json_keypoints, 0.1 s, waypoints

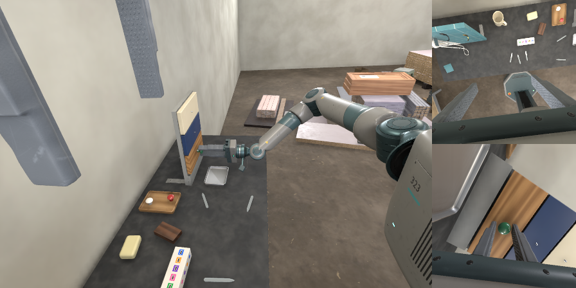R 708 -535 110, 100 0 0, 0 39 92, 37. L 561 200 625, 0 0 -100, 0 -100 0, 128. Base. Camera 448 355 691, 18 -84 -51, -98 -16 -8
{"right": {"points": [588.3, -534.8, 109.7, 708.3, -546.5, 83.7, 708.4, -524.2, 136.0]}, "left": {"points": [561.0, 199.5, 744.7, 561.0, 125.6, 624.7, 560.8, 273.6, 624.7]}, "base": [0.0, 0.0, 0.000]}

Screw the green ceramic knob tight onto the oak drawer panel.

{"right": {"points": [588.2, -534.6, 110.2, 708.1, -547.4, 84.5, 708.2, -523.0, 135.8]}, "left": {"points": [560.9, 199.2, 744.7, 561.0, 125.1, 624.7, 560.8, 273.1, 624.6]}, "base": [0.3, -0.1, 0.001]}
